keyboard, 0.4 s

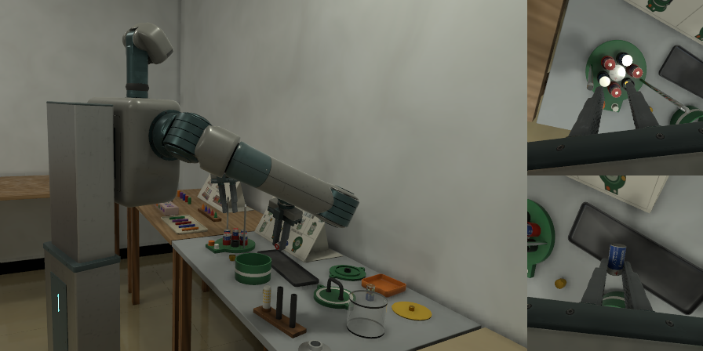R 80 499 1487, -9 96 26, 69 25 -68, 25. L -123 434 1711, 16 98 -9, 85 -18 -50, 40. Base. Camera 1348, 1 16 99, 100 -4 0

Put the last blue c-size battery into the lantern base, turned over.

R> a3 r42 w33 i4 q14 l6 x25 L> d35 r70 s3 k9 e9 l10
